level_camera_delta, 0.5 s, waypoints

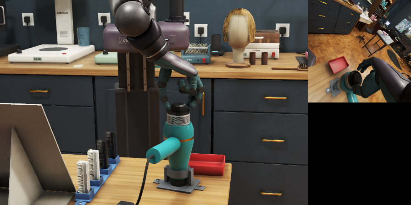R 54 283 1086, 0 100 0, 95 0 30, 47, tips 15 16 124, 24 78 126, 6 77 125, -10 41 63, -22 40 57. Base. Camera 497, 0 25 97, 100 2 0

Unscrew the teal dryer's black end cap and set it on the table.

R499500501500636500499t500500500i500500500m500500500r500499502l501500502 B500500500
